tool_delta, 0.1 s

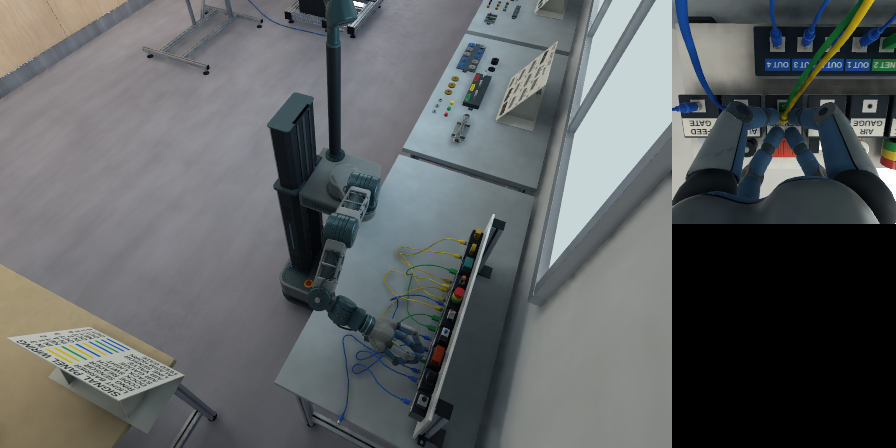R 234 1208 400, 86 29 -41, 49 -68 55, 16, tips 0 -21 157, 19 0 157, 0 14 154, -14 0 155. Base. Camera 1385, -1 81 59, 100 1 0

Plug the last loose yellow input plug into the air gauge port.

R499502497500500500484t500506498i492500496m500496499r502500499 B500500500
